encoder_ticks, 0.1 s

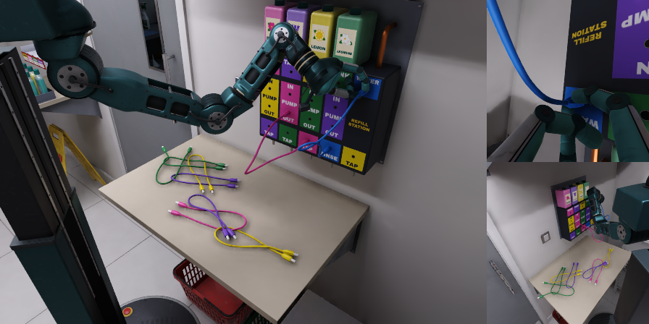R joints -4 58 83 -43 -100 -59, 763 -48 1358, 89 -9 -45, 28 89 37, 23, tips 0 30 106, 13 7 149, -13 8 149. Torso joints 823. Base. Camera 336 -816 1713, 12 82 -56, 99 -17 -2
2002,2707,2998,1556,912,1376,23,0,30,106,13,7,149,-13,8,149,823,0,0,2048

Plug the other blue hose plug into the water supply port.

2003,2706,3005,1556,908,1373,38,0,29,106,24,13,146,-24,14,146,823,0,0,2047
